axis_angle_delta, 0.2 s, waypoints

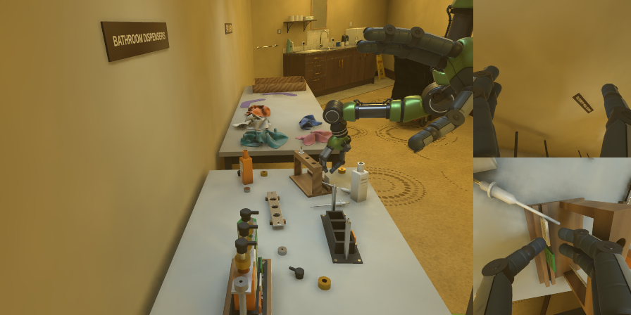R 445 -328 93, 32 12 -94, 89 31 34, 15, tips 0 -17 146, 12 16 146, -12 16 147. L 513 494 571, 96 28 -8, -25 64 -72, 126, tips 0 75 145, 12 -74 147, -12 -74 147. Base. Camera 660 914 653, 12 -92 -37, -99 -10 -7

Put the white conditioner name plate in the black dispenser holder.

right position: 0.0 0.0 -0.1; rotation: -0.89 -0.35 0.29 0.4; gripper: 1.6; thumb: 0.0 0.0 0.0; index: 0.0 0.0 0.1; middle: 0.0 0.0 0.0
left position: -0.1 0.0 0.0
base: 0.0 0.0 0.0
